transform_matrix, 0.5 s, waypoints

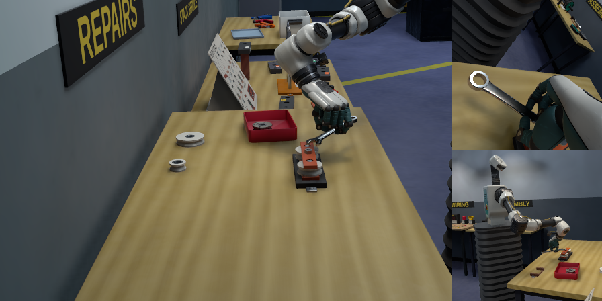R 299 -353 58, 2 4 -100, -10 99 4, 3, tips 18 33 106, 18 58 107, 6 45 62, -10 43 56, -22 42 51. Base. Camera 1422 557 534, -61 -72 -33, -75 66 -4
matrix: -0.995 -0.102 0.025 0.299 -0.100 0.994 0.041 -0.353 -0.029 0.038 -0.999 0.058; gripper: 0.003; thumb: 0.018 0.033 0.106; index: 0.018 0.058 0.107; middle: 0.006 0.045 0.062; ring: -0.010 0.043 0.056; little: -0.022 0.042 0.051
base: 0.000 0.000 0.000

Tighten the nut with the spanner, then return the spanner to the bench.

matrix: -0.986 -0.166 0.022 0.304 -0.165 0.985 0.045 -0.358 -0.029 0.040 -0.999 0.054; gripper: 0.000; thumb: 0.018 0.043 0.101; index: 0.020 0.048 0.101; ring: -0.010 0.044 0.056; little: -0.021 0.041 0.051
